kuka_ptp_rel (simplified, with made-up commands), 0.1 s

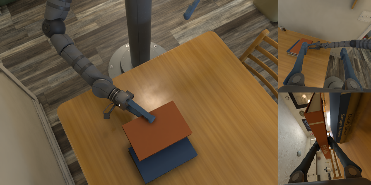R joints 34 34 -55 76 5 15 125, 706 -118 857, 76 64 -5, -4 -3 -100, 24. L joints 51 43 -30 140 -127 78 -6, 429 26 1182, 40 -83 -40, -90 -43 0, 124. Camera 994 -210 1806, -40 7 -91, 24 97 -3

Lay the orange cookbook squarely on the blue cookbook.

R: PTP_REL {A1 0.37, A2 -0.78, A3 -0.64, A4 -2.13, A5 0.41, A6 1.19, A7 -0.82}
R: GRIP(0.0)
